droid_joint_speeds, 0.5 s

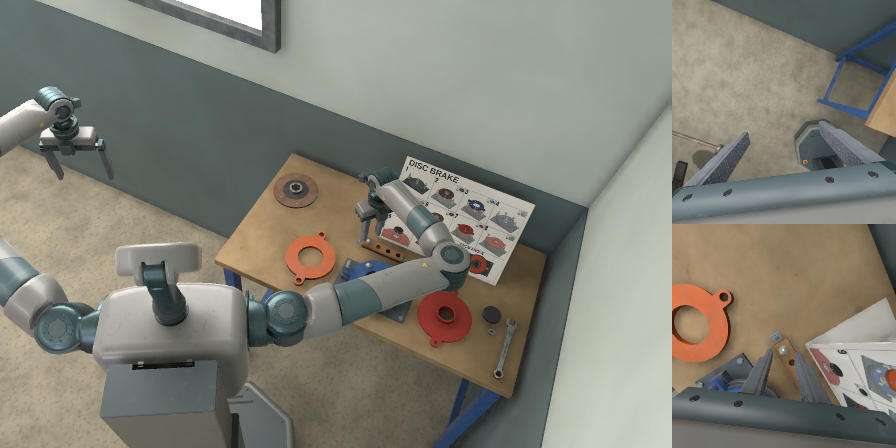R joints 99 78 -103 104 -89 85 6, 509 -533 65, -1 0 -100, 35 -94 0, 40. L joints 118 50 -103 97 -71 96 -133, 595 323 270, 0 0 -100, 0 -100 0, 128. Torso joints 671. Base. Camera -464 -218 1442, 59 -12 -80, -8 -99 8

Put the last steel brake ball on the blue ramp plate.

[-0.10, -0.01, -0.02, -0.02, -0.04, -0.10, 0.00, 0.68, 0.00, 0.00, 0.00, 0.00, 0.00, 0.00, 0.00, 0.00, 0.000, 0.000, 0.000, 0.000]
